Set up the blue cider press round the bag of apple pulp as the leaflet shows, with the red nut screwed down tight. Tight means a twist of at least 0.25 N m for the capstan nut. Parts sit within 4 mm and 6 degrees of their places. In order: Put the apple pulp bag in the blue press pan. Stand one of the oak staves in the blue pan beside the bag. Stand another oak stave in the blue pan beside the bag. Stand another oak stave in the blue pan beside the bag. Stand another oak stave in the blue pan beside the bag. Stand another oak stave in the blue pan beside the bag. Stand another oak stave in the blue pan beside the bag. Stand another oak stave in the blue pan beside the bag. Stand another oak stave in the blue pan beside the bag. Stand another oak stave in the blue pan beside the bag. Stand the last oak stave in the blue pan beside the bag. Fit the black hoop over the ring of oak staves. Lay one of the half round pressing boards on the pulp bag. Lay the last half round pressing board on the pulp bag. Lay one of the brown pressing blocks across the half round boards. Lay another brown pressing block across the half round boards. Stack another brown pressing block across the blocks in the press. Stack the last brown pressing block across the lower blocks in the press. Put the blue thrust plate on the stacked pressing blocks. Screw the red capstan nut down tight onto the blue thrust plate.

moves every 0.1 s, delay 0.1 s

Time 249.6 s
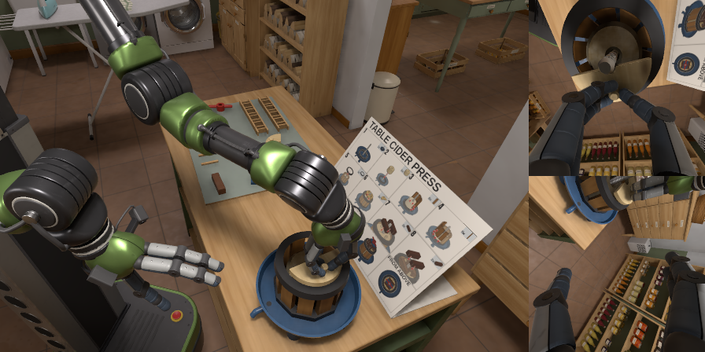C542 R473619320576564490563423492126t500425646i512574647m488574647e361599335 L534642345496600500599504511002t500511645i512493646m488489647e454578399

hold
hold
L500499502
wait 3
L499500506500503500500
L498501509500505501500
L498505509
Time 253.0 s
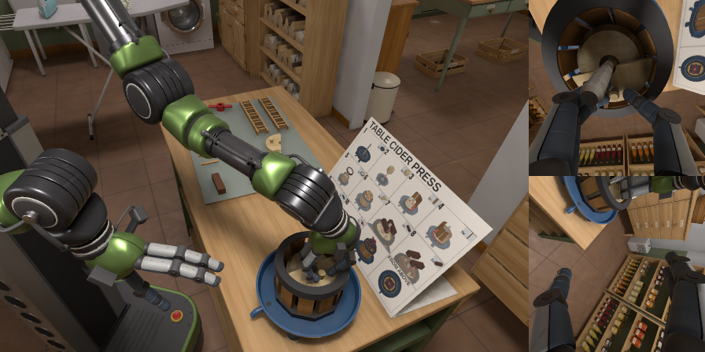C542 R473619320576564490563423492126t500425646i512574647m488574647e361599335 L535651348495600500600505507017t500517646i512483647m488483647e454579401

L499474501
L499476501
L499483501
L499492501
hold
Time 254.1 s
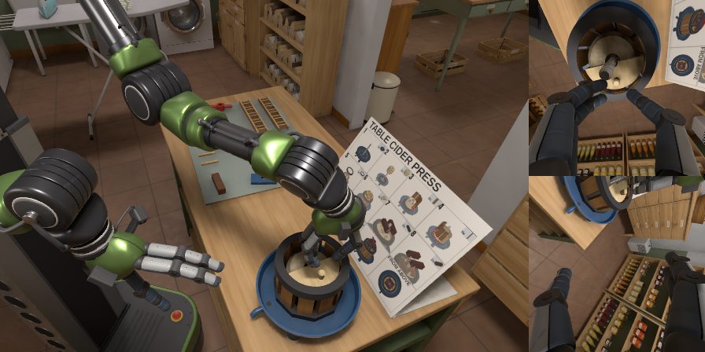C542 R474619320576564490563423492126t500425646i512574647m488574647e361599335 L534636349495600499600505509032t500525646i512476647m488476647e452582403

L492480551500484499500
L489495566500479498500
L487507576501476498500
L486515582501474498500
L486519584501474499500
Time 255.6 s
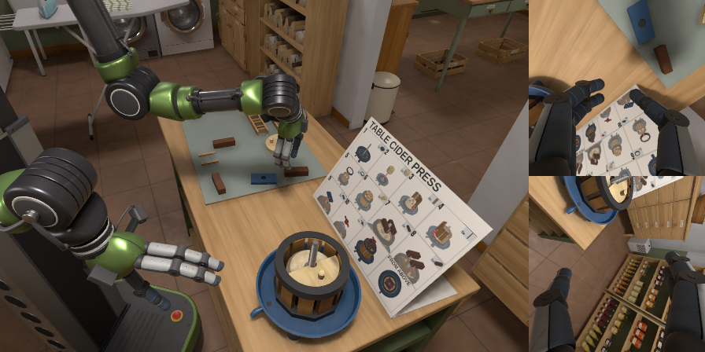C542 R473619320576564490563423492126t500425646i512574647m488574647e361599335 L522649440501600499545500589035t500527646i512475647m488475647e428598437

L487521582501474500500
L488520582501474500500
L488521583501475500500
L488521583500475500500
L488522582501475500500
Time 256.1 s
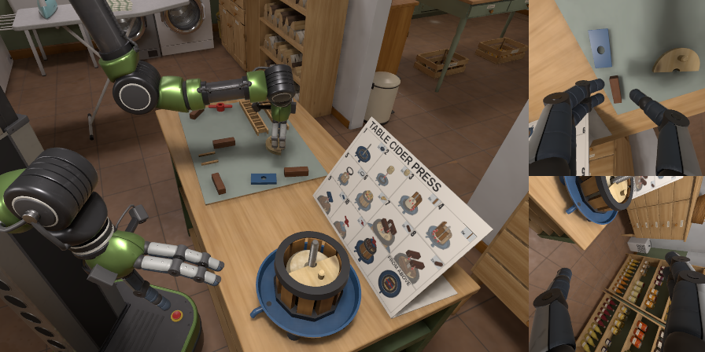C542 R474619320576564490563423492126t500425646i512574647m488574647e361599335 L518658474501600500510500599035t500527646i512475647m488475647e431597443

L489523579501476500500
L489526570501479501500
L491527557501483500500
L494527537501489500500
L497525520501494500500
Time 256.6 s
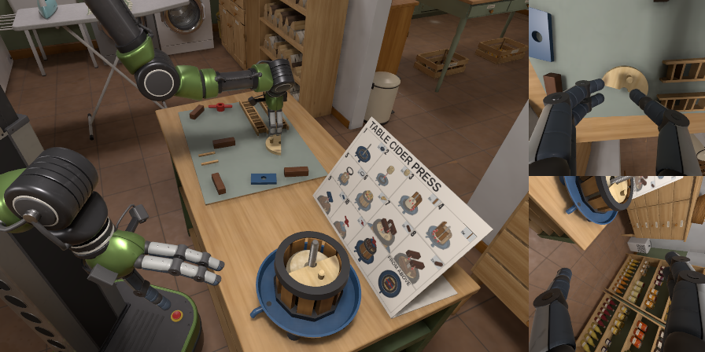C542 R474619320576564490563423492126t500425646i512574647m488574647e361599335 L514667501500600499482501598035t500527646i512475647m488475647e439594452

L498517507
hold
hold
hold
hold
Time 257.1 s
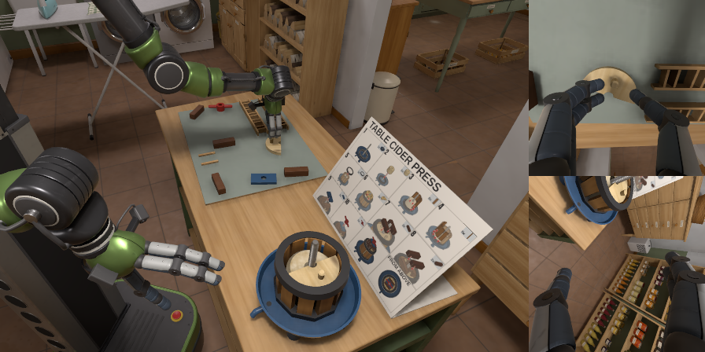C542 R474619320576564490563423492126t500425646i512574647m488574647e361599335 L514674506500600500477500597035t500527646i512475647m488475647e443592455

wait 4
L499499499
L499499498
hold
hold
hold
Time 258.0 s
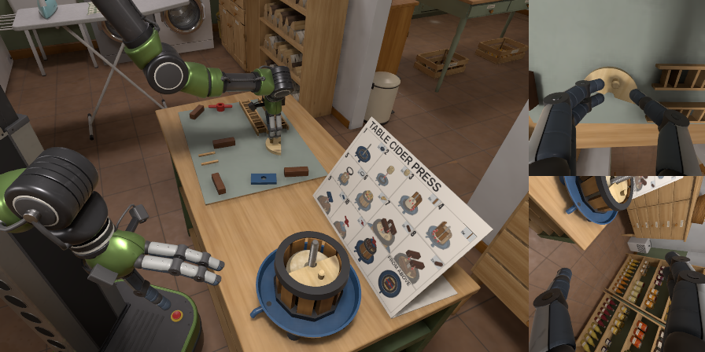C542 R474619320576564490563423492126t500425646i512574647m488574647e361599335 L514674506500600500477500597035t500527646i512475647m488475647e443592455

L499506500t500495500i500504500m500506500
L498513500i500505500
L498519500t500495500i500505500m500506499
L499519500500499499500t500494500i500505500m500507499
L499514500t500495500i500505500m500506500
L499509500t500495500i500505500m500505500
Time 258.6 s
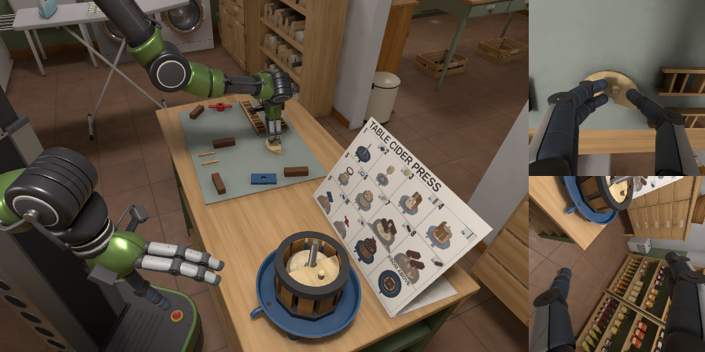C542 R474619320576564490563423492126t500425646i512574647m488574647e361599335 L514680506500600500476500597021t500520646i512480647m488483647e446591456

L499504499500500500500t500494500i500505500m500505500
Lt500495500i500505500m500506500
L499499499t500494500i500505500m500505500
Lt500494500i500505500m500505500
Lt500494500i500505500m500506500
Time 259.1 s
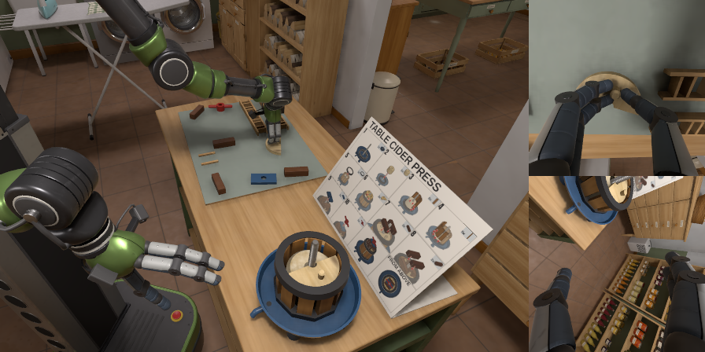C542 R474619320576564490563423492126t500425646i512574647m488574647e361599335 L514682506500600500476500597006t500512646i512487647m488490647e446590456

Lt500498499i500501499m500502499
Lt500496497i500504498m500503498
Lt500494496i500505497m500504497
L499493500t500494497i500505498m500504498
L499483499
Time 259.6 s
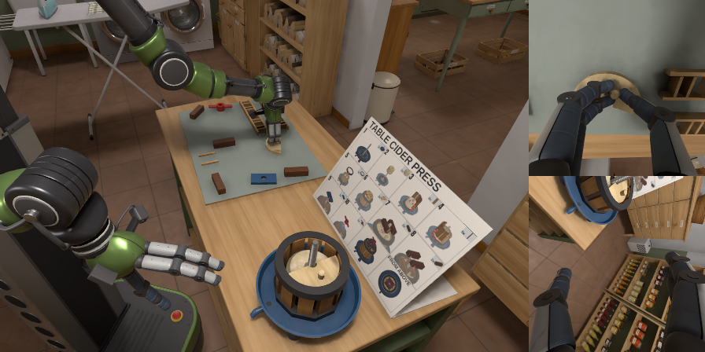C542 R474619320576564490563423492126t500425646i512574647m488574647e361599335 L514682506500600500476500597003t500510645i512489646m488492646e446590456

L499473494500501500500
L500467484500504499500
L502466468500508500500
L504467449499512500500
L506470433499516500500
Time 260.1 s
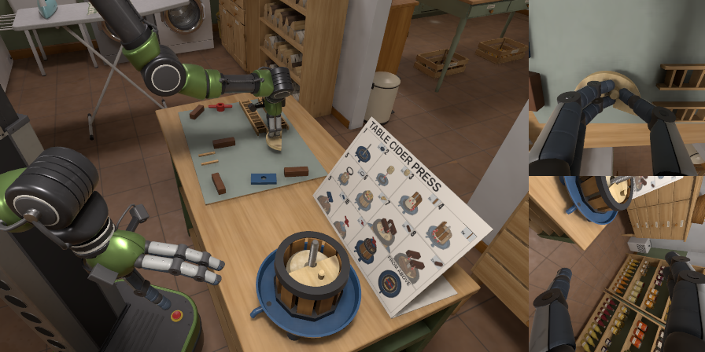C542 R474619320576564490563423492126t500425646i512574647m488574647e361599335 L515671500501600500481500598003t500510645i512489646m488492646e439594451

L507473423499518500500
L508475419499519500500
L508476417499519500500
L508477417499519500500
L507478417499519500500
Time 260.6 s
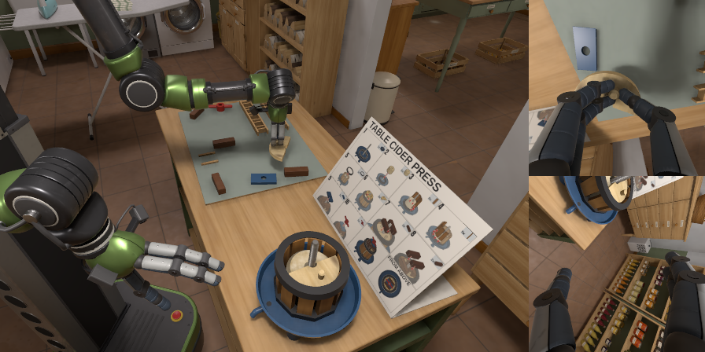C542 R474619320576564490563423492126t500425646i512574647m488574647e362599335 L517662473500600500503500600003t500510645i512489646m488492646e431597442

L508477417499519500500
L508478417499519500500
L508477417498519500500
L508477417498519500500
L508477417498519501500
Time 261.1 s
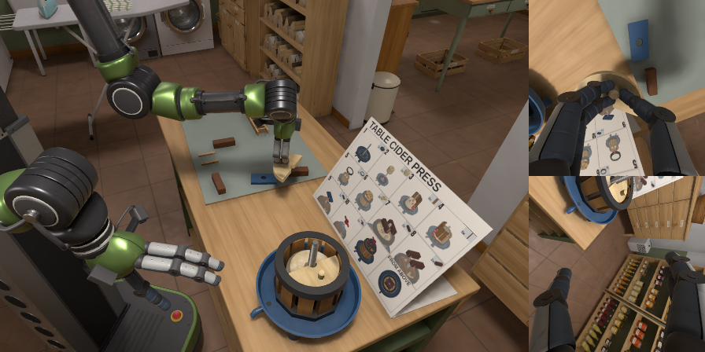C542 R474619320576564490563423492126t500425646i512574647m488574647e362599335 L520652436500600499532501595003t500510645i512489646m488492646e430598434

L509477416499519501500
L509476417499519501500
L509476417498519501500
L508476417498519501500
L508477417498519501500
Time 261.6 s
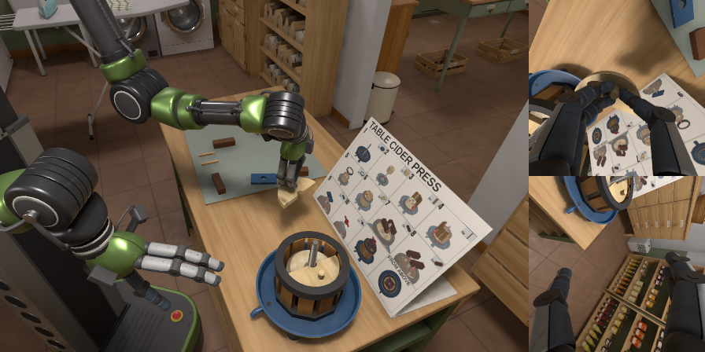C542 R474619320576564490563423492126t500425646i512574647m488574647e361599335 L523643402498600498556502583003t500510645i512489646m488492646e438594424

L508479420498519501500
L507483425498518501500
L506490436498516500500
L504499451499512500500
L502509469499508500500
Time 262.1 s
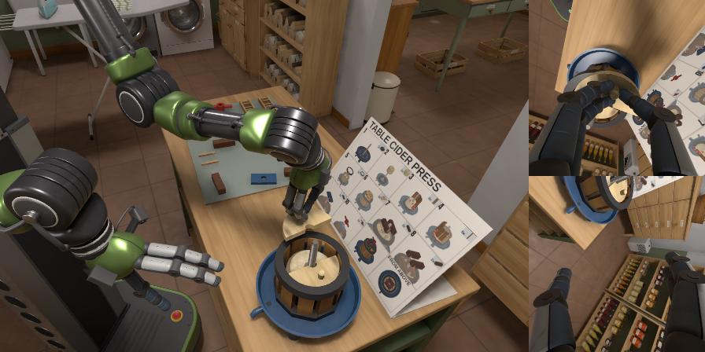C542 R474619320576564490563423492126t500425646i512574647m488574647e361599335 L526636371497600497575504566003t500510645i512489646m488492646e446588410

L501518484
L500520495
L500514499
hold
hold
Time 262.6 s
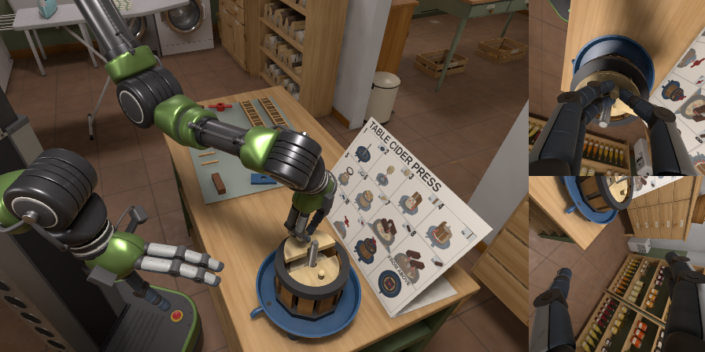C542 R473619320576564490563423492126t500425646i512574647m488574647e361599335 L527642365496600497578505562003t500510645i512489646m488492646e447586408

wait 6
L499499502
hold
Lt500496499i500506498m500504499
hold
hold
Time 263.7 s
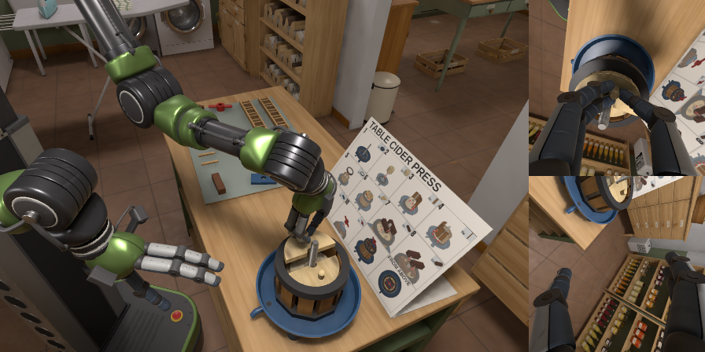C542 R473619320576564490563423492126t500425646i512574647m488574647e361599335 L527642365496600497578505562003t500511645i512489646m488492647e447587409

L499502500498499500500
L500504499496498500500
L500508499
L500510499
L499511501499499500500
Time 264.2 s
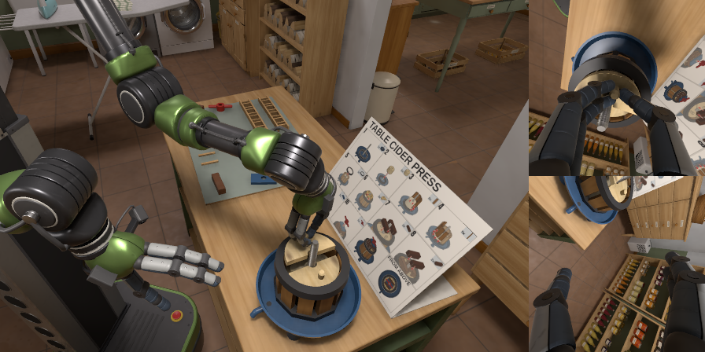C542 R473619320576564490563423492126t500425646i512574647m488574647e361599335 L527645364496600494577507563003t500511645i512489646m488492647e447587409

L499512502
L498513502
L498514502
L499513501
L499512500
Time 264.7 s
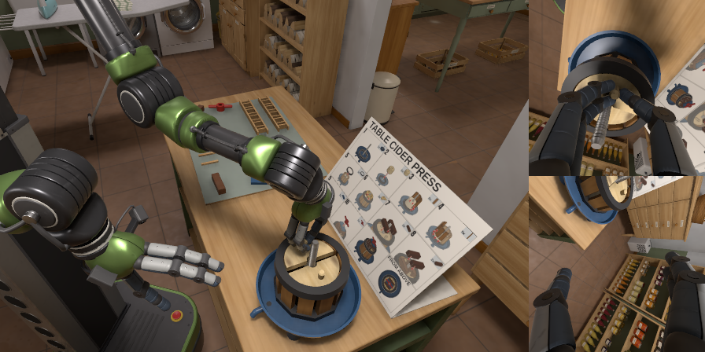C542 R473619320576564490563423492126t500425646i512574647m488574647e361599335 L527650365496600493577507564003t500511645i512489646m488492647e447587409

L500507500
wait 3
Lt500497499i500503499m500502499
Lt500499500i500501500m500501500
Lt500502500i500498500m500498500
Lt500503500i500497500m500497500
Lt500505500i500496500m500496500
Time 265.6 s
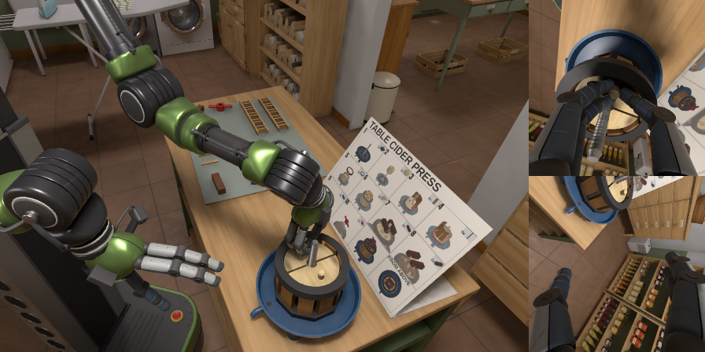C542 R473619320576564490563423492126t500425646i512574647m488574647e361599335 L527652364496600493577507564005t500511645i512488647m488491647e447587409

Lt500506500i500494500m500492500
Lt500507500
Lt500506500i500499500
Lm500498500
Lt500503501
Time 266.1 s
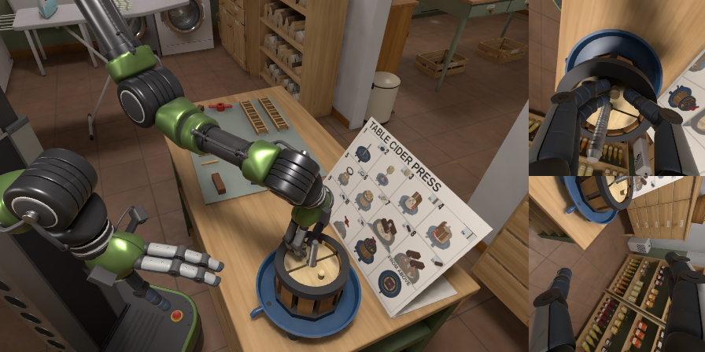C542 R473619320576564490563423492126t500425646i512574647m488574647e361599335 L527652364496600493577507564018t500519645i512483647m488483647e447587409

L499496501
L499489501
L499481501t500500501
L499474501t500498500
L499476501
